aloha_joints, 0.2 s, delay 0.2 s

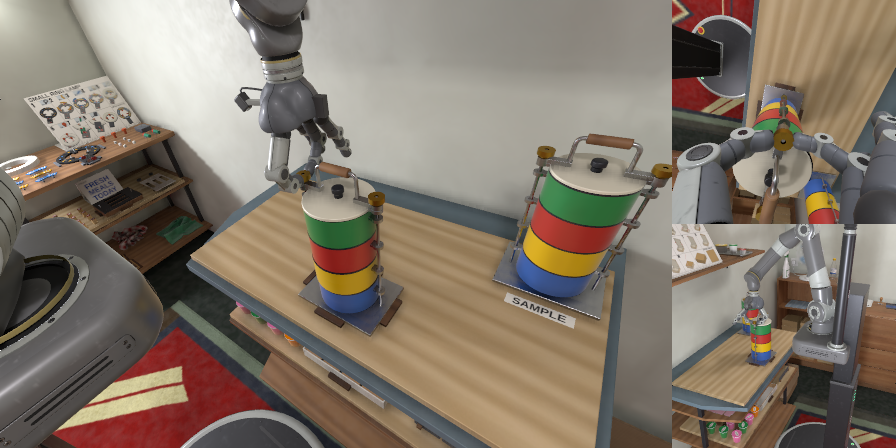R joints 23 11 19 126 -19 50 -23, 465 -35 291, 0 0 -100, 98 17 0, 19, tips 0 -23 157, 30 115 164, 0 19 159, -30 115 164. Torso joints 865. Base. Camera 115 -411 582, 58 52 -62, 60 -79 -11
[0.404, 0.199, 0.340, 2.205, -0.324, 0.877, -0.407, 0.13, 0.000, -0.023, 0.157, 0.030, 0.115, 0.164, 0.000, 0.019, 0.159, -0.030, 0.115, 0.164, 0.865, 0.000, 0.000, 0.000]

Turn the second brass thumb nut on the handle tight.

[0.302, 0.191, 0.224, 2.206, -0.287, 0.875, 0.351, 0.03, 0.000, -0.018, 0.155, 0.030, 0.101, 0.173, 0.000, 0.014, 0.157, -0.030, 0.101, 0.173, 0.865, 0.000, 0.000, 0.000]
